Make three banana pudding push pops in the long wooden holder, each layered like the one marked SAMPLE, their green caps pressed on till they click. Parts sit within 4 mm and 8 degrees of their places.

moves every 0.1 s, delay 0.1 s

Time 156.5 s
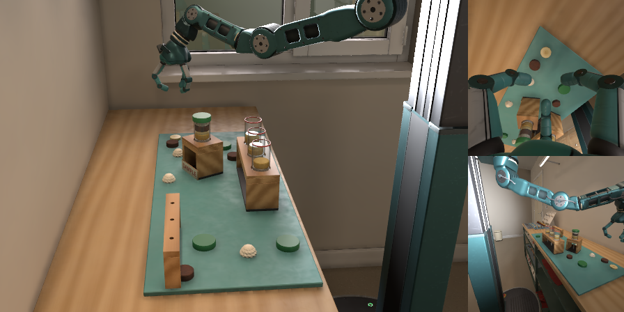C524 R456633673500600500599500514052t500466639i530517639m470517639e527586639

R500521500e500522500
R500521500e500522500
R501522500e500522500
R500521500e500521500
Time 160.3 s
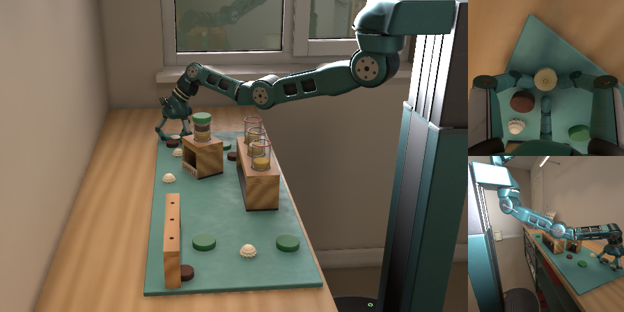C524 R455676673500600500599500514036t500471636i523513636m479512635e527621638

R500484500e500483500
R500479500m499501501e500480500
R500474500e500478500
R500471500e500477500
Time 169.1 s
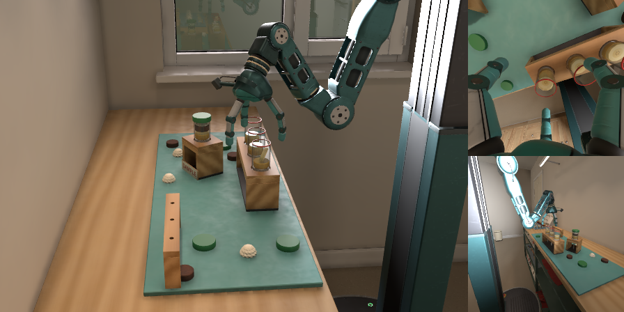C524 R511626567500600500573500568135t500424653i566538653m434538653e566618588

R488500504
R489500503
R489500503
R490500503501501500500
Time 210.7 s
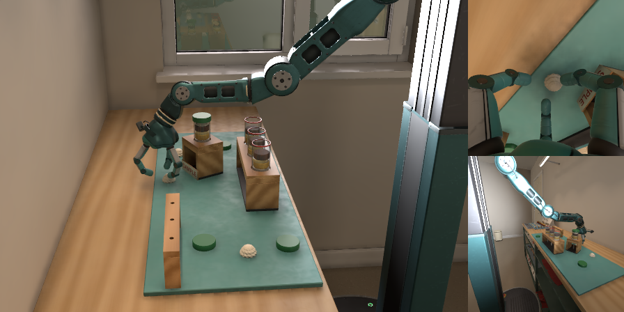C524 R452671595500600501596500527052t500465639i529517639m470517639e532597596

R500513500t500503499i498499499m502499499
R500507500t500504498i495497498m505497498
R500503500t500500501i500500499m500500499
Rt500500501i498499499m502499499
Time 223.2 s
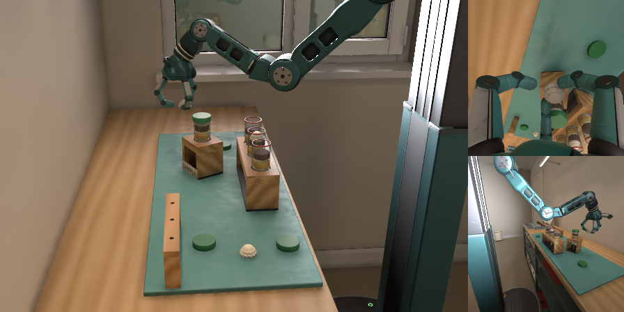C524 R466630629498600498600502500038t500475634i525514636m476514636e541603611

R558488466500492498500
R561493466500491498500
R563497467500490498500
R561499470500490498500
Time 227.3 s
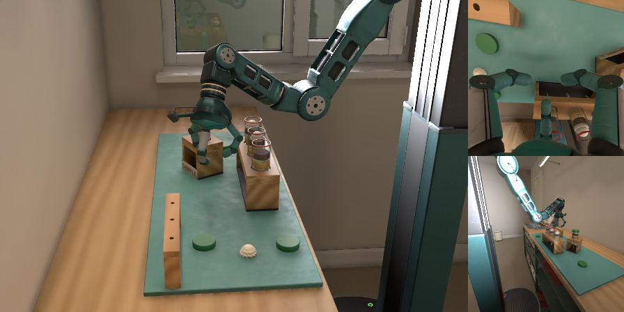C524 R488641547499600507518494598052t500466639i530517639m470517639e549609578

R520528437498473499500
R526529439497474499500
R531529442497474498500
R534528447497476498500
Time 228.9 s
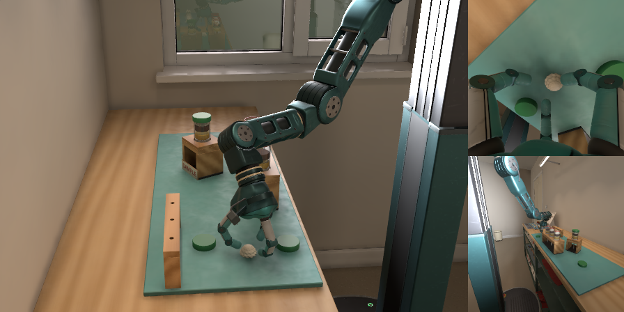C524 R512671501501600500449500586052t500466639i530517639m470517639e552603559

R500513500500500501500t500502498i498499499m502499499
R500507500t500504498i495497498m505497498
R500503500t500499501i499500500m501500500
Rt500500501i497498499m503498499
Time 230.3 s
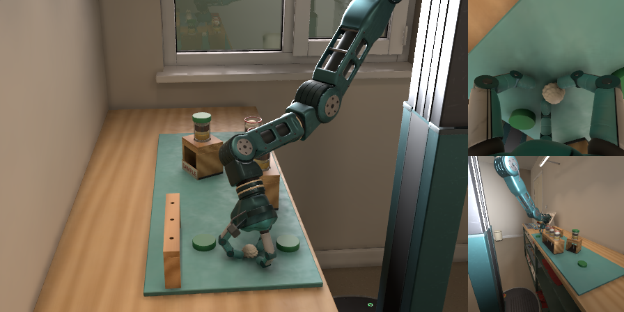C524 R512674501500600500449500586040t500473635i525514635m475515635e552603558

R493458510501506500500
R488455523503512501500
R485456539505520502500
R484460551505527502500
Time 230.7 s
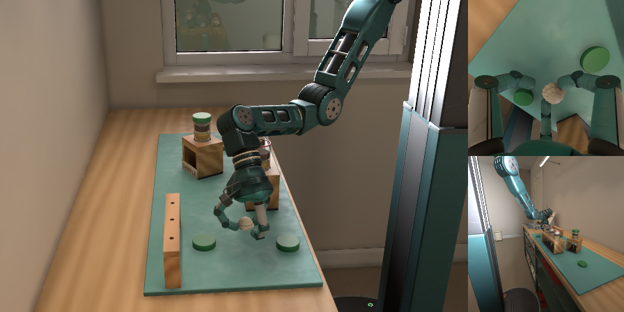C524 R507656510498600503464496593040t500473635i525514635m475515635e554607564

R488463558505532501500
R494465560504534501500
R501467559503535501500
R507469557501536501500
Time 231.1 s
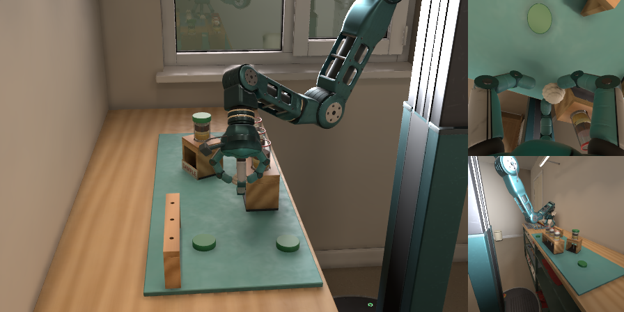C524 R505641534499600508510492599040t500473635i525514635m475515635e559613575

R513471554499536501500
R517473550498535501500
R519477543497532501500
R518482535496528501500
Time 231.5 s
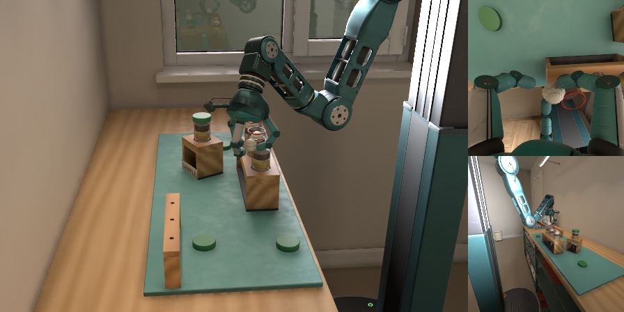C524 R512630554500600504556497583040t500473635i525514635m475515635e566617583

R514490524497521500500
R510496515498514500500
R505500507499507500500
hold
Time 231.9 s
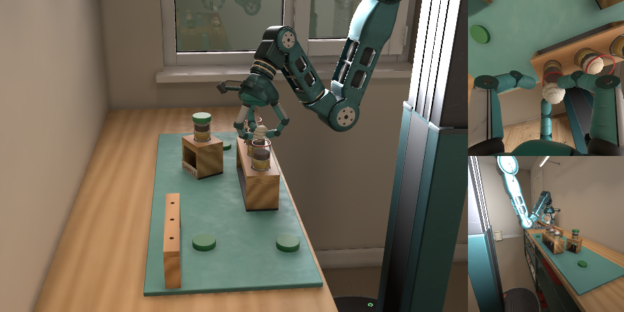C524 R516627561500600499573501569040t500473635i525514635m475515635e571619587

hold
hold
R499505500501500500500
R499511500
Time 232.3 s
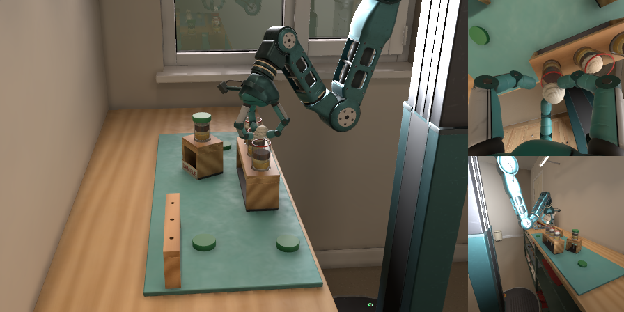C524 R516628562500600500573500568040t500473635i525514635m475515635e571619587

R500512500501500500500
R500510500
Rt500499500i498499499m502499499
R500502500t500496502i501501501m499500501
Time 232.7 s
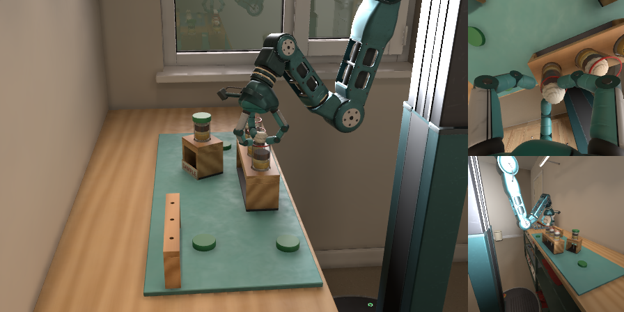C524 R516632561500600501573500568040t500473635i525514635m475515635e574620587

Rt500495502i503502502m497502502
hold
R500500500i503502501m497501501
Ri501501500m499501500
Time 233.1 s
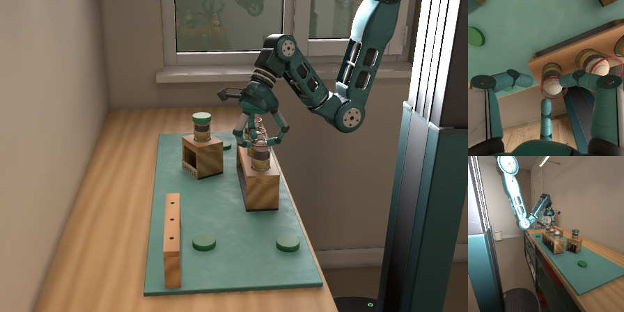C524 R516632561500600501573500568048t500468637i528516637m472516637e574620587

hold
hold
hold
R500486500
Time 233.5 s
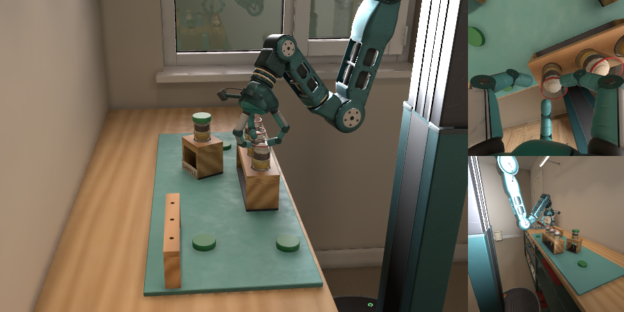C524 R516632561500600501573500568049t500468637i529516637m471516637e574620587

R500475500
R499480500
R500493500
R500499500
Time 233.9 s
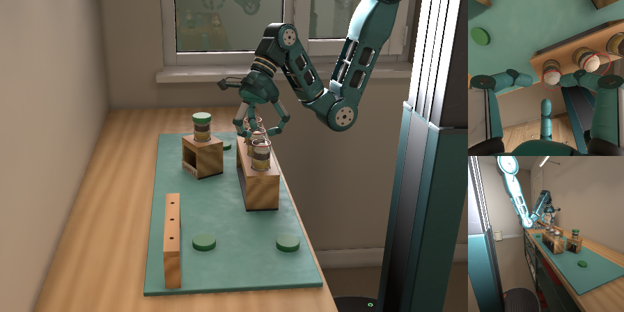C524 R516625561500600501573500568049t500468637i528516637m471517637e569619586

hold
hold
Rt500494506i505503506m495503506
Rt500478514i519511514m481511514
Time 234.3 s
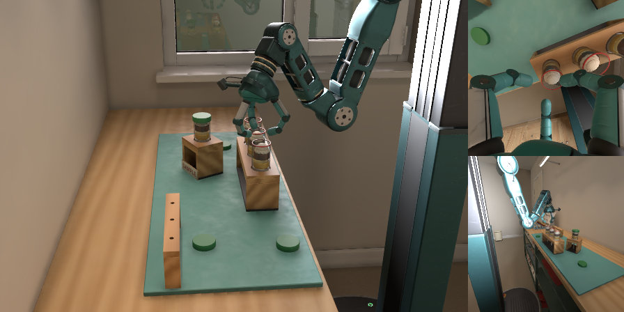C524 R516625561500600501573500568051t500466638i530517638m470517638e569619586

Rt500463515i530517515m471517515
Rt500458508i534519509m467519509
Rm477513503
Rt500484499i515509499m484509499
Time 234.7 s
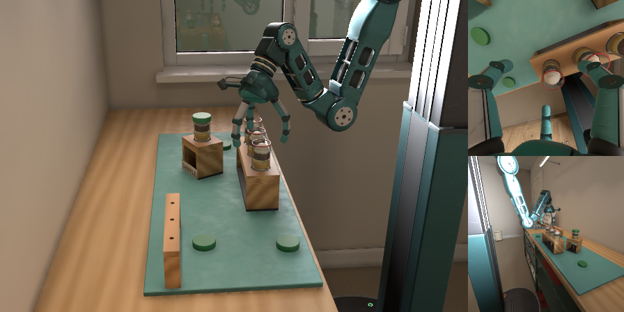C524 R516625561500600501573500568137t500421653i566538654m435538654e569619586

hold
Rt500498500
hold
R500499500t500506500i498499500m502499500
R500495500t500514500i493496500m507496500
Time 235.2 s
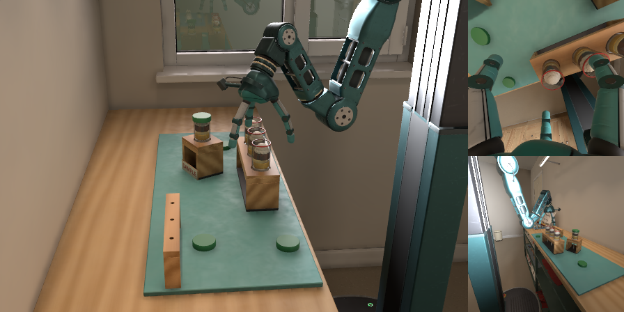C524 R516625561500600501573500568148t500416653i573542652m427542653e568619586

R500491500499500501500t500512500i490494500m510494500
R500489499499500502500t500509500i490494500m510495500
R500491498499499503500t500505500i491495500m509495500
R500494495499498503500t500504500i490494500m509495500
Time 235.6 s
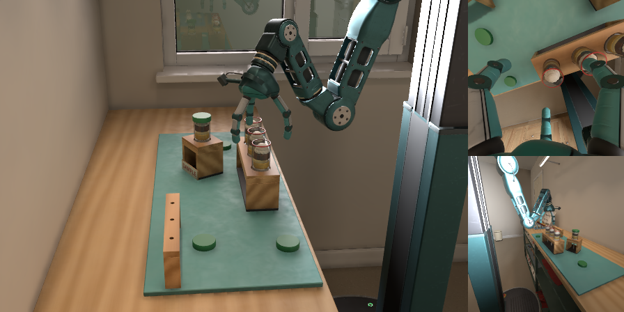C524 R516621561498600500573502569124t500430653i561535653m438536653e566618585

R499497491498498502500t500504500i490494500m509495500
R499501485498497501500t500506500i490494500m509495500
R499506480498496501500t500507500i490494500m510494500
R499510477499495501500t500508500i490494500m510494500
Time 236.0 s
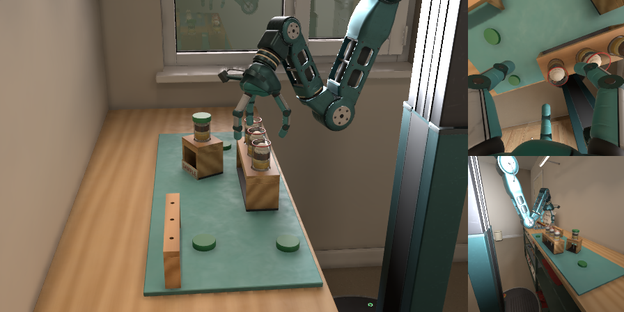C524 R515621557495600497570505571102t500437653i549528653m449529653e567618584

R500513474499494500500t500508500i490494500m510494500
R502515473499493499500t500508500i491495500m510494500
R503516473499494499500t500508500i496497500m504497500
R504517473499494499500t500508500i497498500m504497500
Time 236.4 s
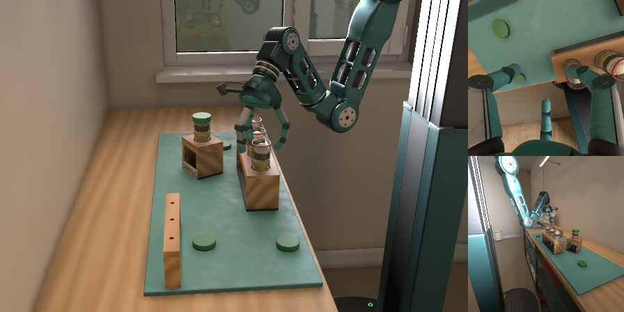C524 R515627546496600496564506577078t500447653i538522653m461522653e570618581

R505518473499494499500t500511500
R506519475500494499500t500508499i487493497m513492497
R507519476500494500500t500501500i499499500m501499500
R509519476500494500500t500505499i497498499m503498499
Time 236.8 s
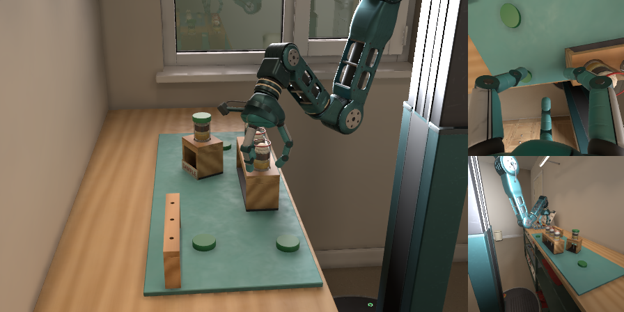C524 R517634535498600496557504582059t500458652i531518652m469518652e572619580

R510520477500494499500t500501500i505503501m495503501
R511521478501494499500
R512521479501494499500
R513521480500495500500
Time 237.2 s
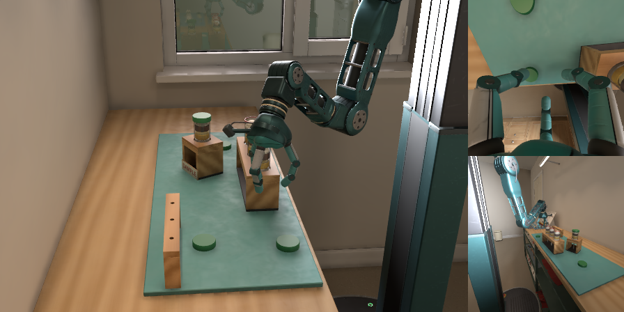C524 R522643525499600497549503587064t500459652i534520652m465520652e575619578

R514521481500495500500
R514520483501495500500
R513519485501495499500
R512518488501495499500
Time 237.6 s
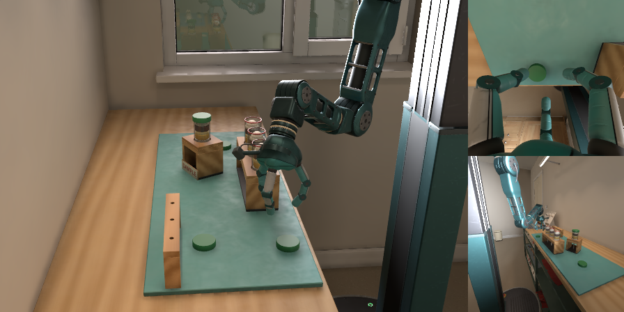C524 R527651517500600499543501590065t500459652i535520652m465520653e578620577

R511516490500496500500
R509514492500497500500
R508511494500498500500
R505509496500498500500
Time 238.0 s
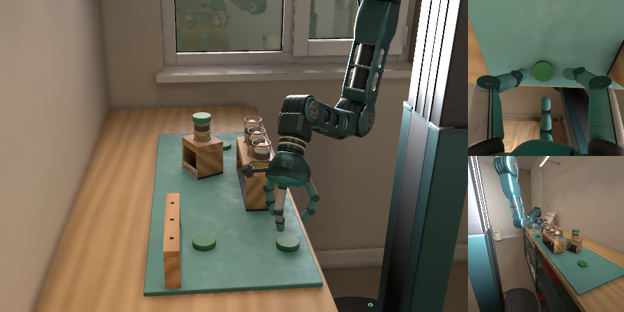C524 R531658513501600500538500593065t500459652i535520652m465520653e579620577

R503508498
hold
hold
R500500500
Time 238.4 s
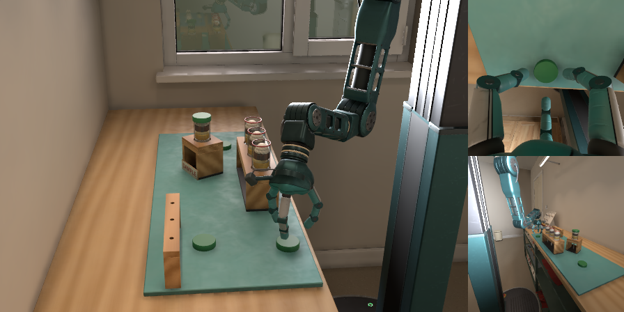C524 R533661513500600500537500593065t500459652i535520652m465520653e580620578

R500500500
R500502500
R499512500
R499523499t500503500i498499500m503499500
R499526500t500508500i493496500m507496500
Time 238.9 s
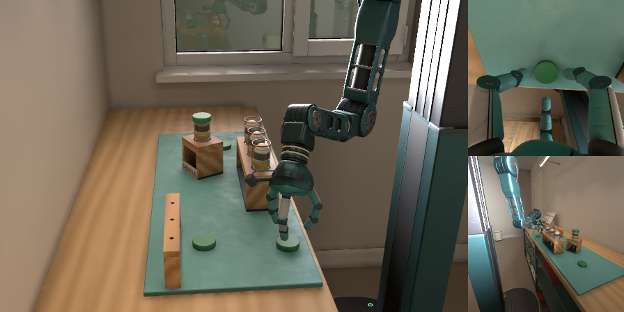C524 R532664512500600500537500593065t500459652i535520652m465520653e580620578

R500522500500501501500t500512500i490494500m510494500
R500513501t500503499i496498499m504498499
R501504500500500500500t500508497i489493496m511493496
Rt500515494i479488491m521488491
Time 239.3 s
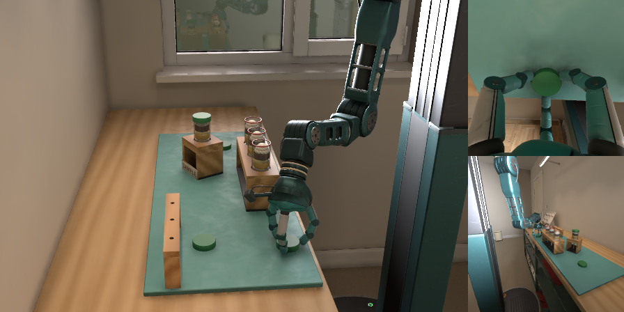C524 R532671512500600500537500593052t500466652i530517652m470517652e581620579

R500501500t500520493i475485489m525486489
hold
Rt500518494
hold
R500496500e500495500
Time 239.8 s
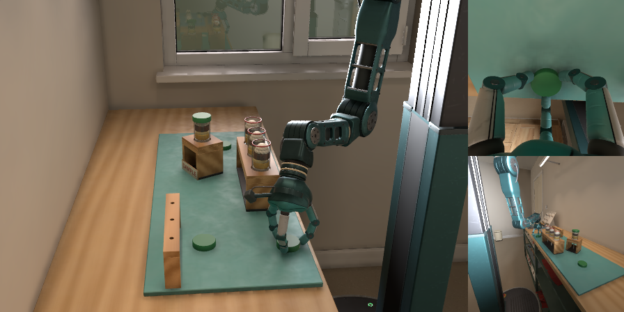C524 R532671512500600500537500593048t500468651i528516652m471516652e581620579

R500488500e500487500
R500481500e500481500
R500482500e500481500
R500488500e500488500
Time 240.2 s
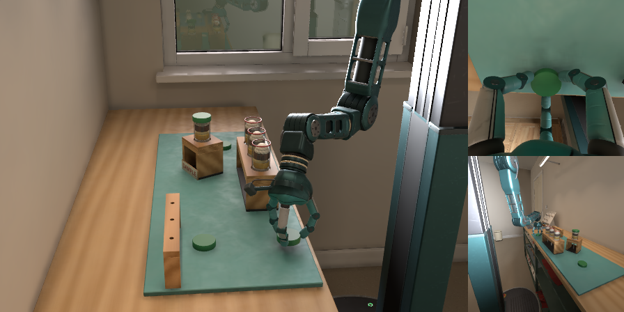C524 R532665512500600500537500593048t500468652i528516652m471517652e581614579

R500496500
hold
hold
hold
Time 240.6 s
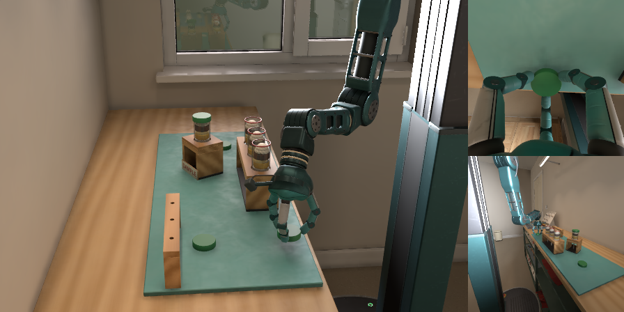C524 R532664512500600500537500593048t500468652i528516652m471517652e581613579

R499488499
R497475498
R493457502500501500500
R489446509500503499500
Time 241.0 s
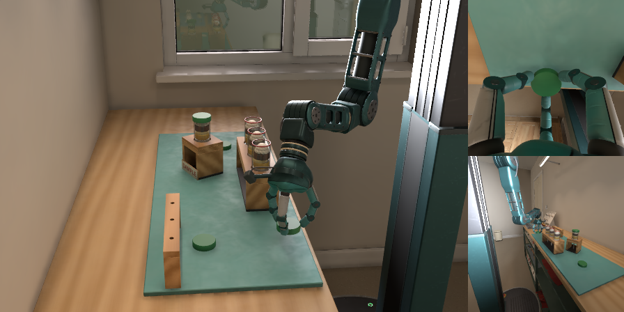C524 R531654512500600500538500593048t500468652i528516652m471517652e579612577

R484441523500506499500
R482445536500509500500
R481455549500512500500
R481464558501513500500
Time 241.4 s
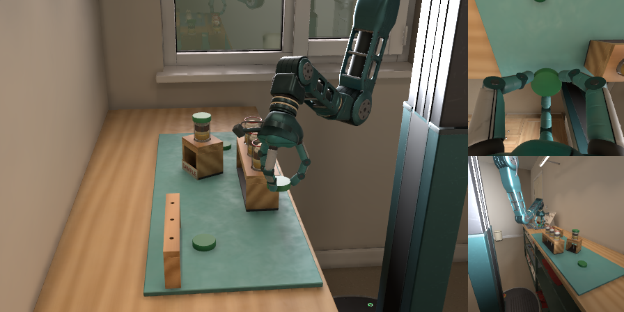C524 R524632526500600499548501588048t500468652i528516652m471517652e574612578

R483474564501515499500
R486480565501515500500
R491487562501514500500
R496491554502513500500
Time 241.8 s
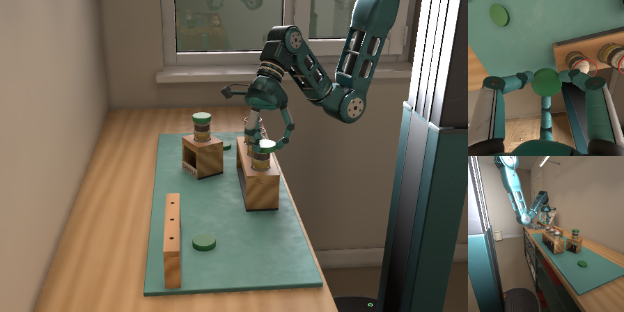C524 R519623552500600498565502576048t500468652i528516652m471517652e573612585

R500497541502510500500
R501502526502506500500
R501503513501503500500
hold
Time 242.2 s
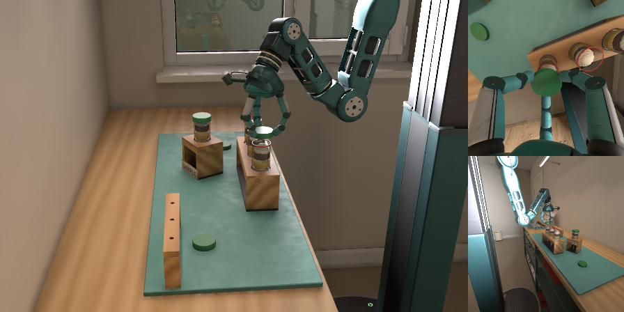C524 R519623564499600500572501569048t500468652i528516652m471517652e576613589

hold
hold
R499502500
R499504500501500499500
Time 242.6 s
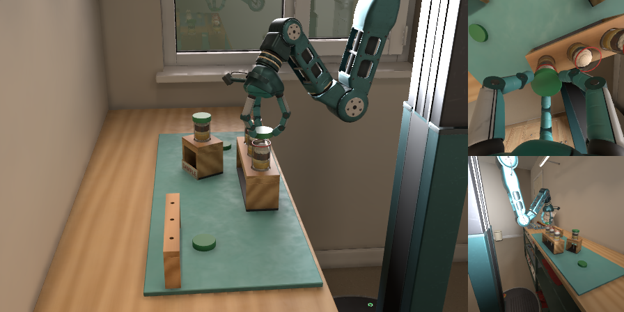C524 R519623564499600500573501569048t500468652i528516652m471517652e576613589

R499505500i476487489m525486489
R499505500i475487489
R500506500i475487489
R500506500i475487489
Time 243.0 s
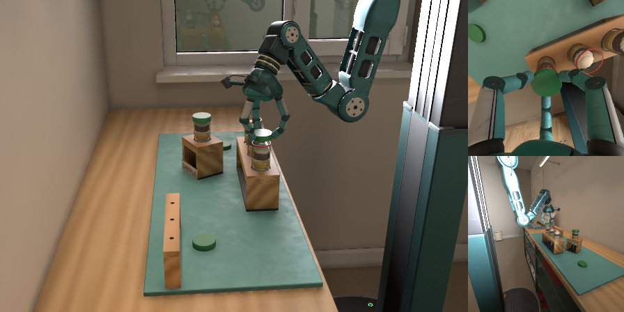C524 R519625564500600501573499569048t500468652i528516652m471516652e577613589

R500506500i475488489
R500506500i475488489
R500506500i475488489
R500505500i475488489
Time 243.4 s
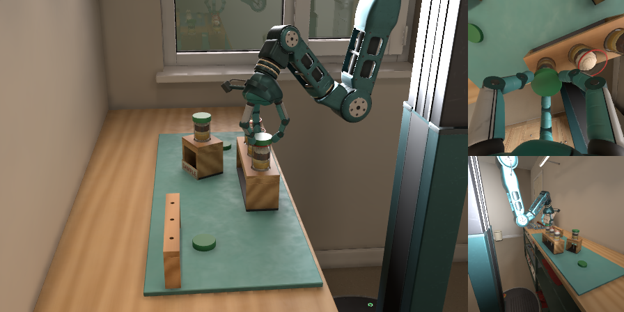C524 R519628564500600501573499569048t500468652i528516652m471516652e579614589

R500505500i475488489
R500506500i475488489
R500505500i475488489
R500503500i475488489
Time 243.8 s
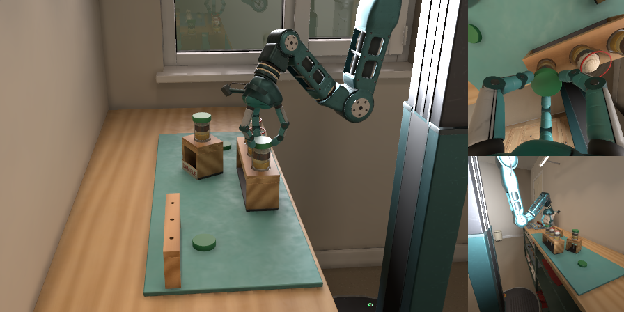C524 R519630564500600501573499569048t500468652i528516652m471516652e580614590

Ri475488489
Ri475488489
Ri475488489
R500501500i475488489
R500503500i475488489
R500505500i475488489
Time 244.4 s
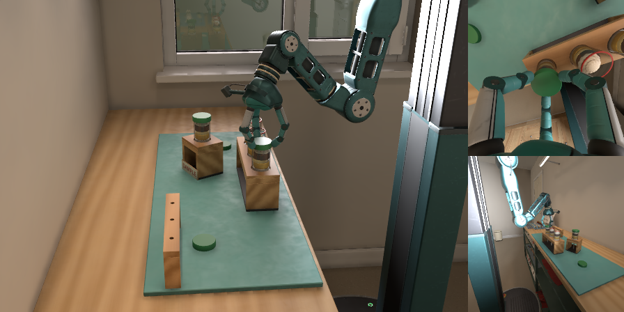C524 R519630564500600501573500569048t500468652i528516652m471517652e581614590

R500507500i475488489
R500508500i475488489
R500510500i475488490m525486489
R500512500i475488490m525486489
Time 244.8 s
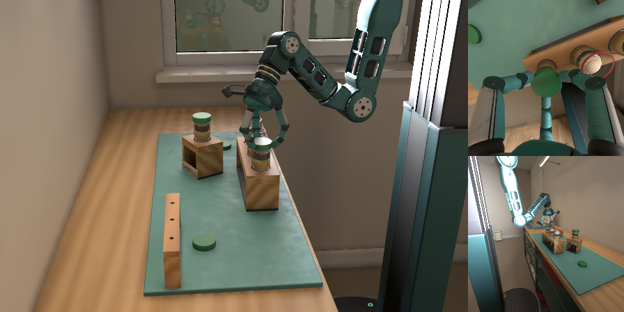C524 R519631564499600500573501569048t500468651i528516651m471517652e581614590

R500513500
R498501499500500500500
R499500500500500499500
hold
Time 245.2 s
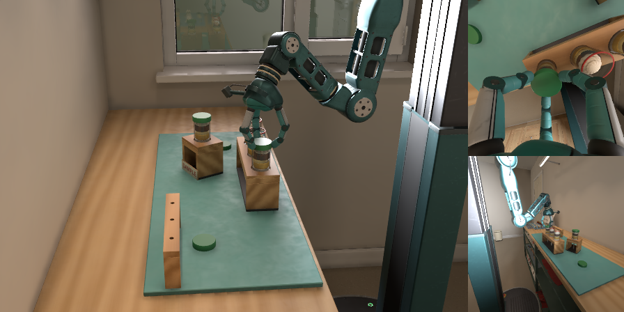C524 R518631564499600500573501569048t500468652i528516652m471517652e581614590

R500502500
hold
hold
R501501500
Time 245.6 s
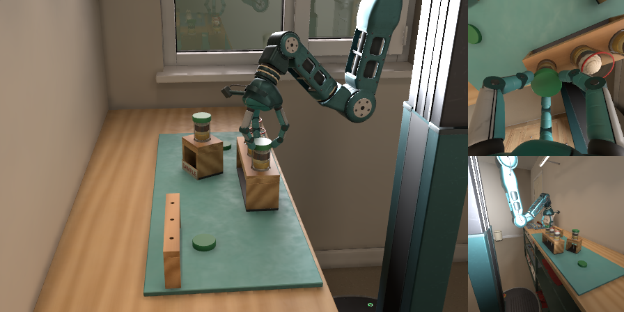C524 R518631564500600500573500569048t500468652i528516652m471516652e581614590

R501500499501501499500
R501499497
R501499496
R501501497
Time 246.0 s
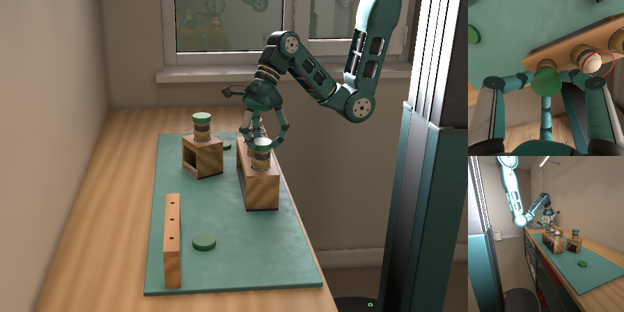C524 R519631564500600501573499568048t500468652i528516652m471516652e581614590

R500502498t500514495i481489492m519489492
R500503499t500505499i493496498m507496498
Rt500499500i500500501m499500500
Rt500499500i501500500
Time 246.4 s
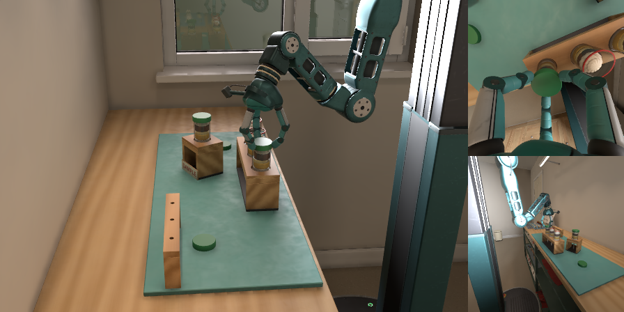C524 R519631564500600501573499568051t500467652i529517652m470517652e581614590

Rt500498500i501501500m499501500
Rt500498500i501501500m498501500
Rt500496500i503501500m497502500
hold
